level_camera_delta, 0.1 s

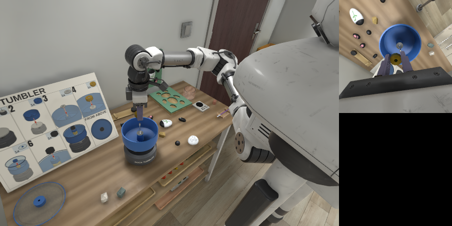R -77 454 539, 0 100 1, 18 1 -98, 28. Base. Camera 671, 5 63 77, 100 -8 0

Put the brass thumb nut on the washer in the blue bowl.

R507508487499487500472
